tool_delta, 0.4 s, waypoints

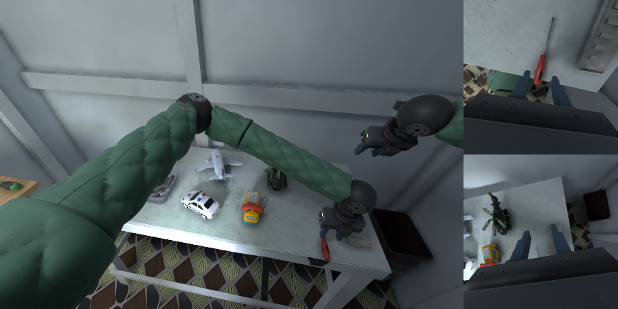R 428 375 467, 8 87 49, 99 0 -16, 42. L 328 611 314, 0 100 0, 99 0 -17, 42. Base. Head 9 39. Camera 690, 0 64 77, 100 1 0

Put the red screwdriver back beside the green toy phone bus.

R500501500 L500500505500500500500 B500500500
